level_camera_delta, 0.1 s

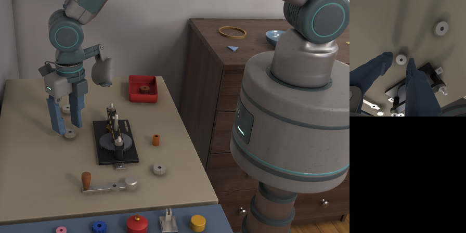R -193 616 933, 5 100 5, 65 -7 76, 36. Base. Camera 652, 5 52 85, 100 -10 0

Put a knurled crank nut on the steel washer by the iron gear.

R500507500 B500500500
